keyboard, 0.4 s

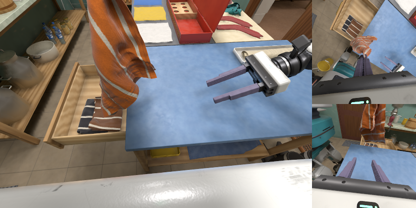R 191 326 273, -88 47 -8, -9 0 100, 61. L -73 44 254, 6 100 2, 67 -5 74, 2. Base. Head -5 56. Camera 1249, 0 83 56, 100 0 0

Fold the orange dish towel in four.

R> a1 f2 L> f15 q1 x1
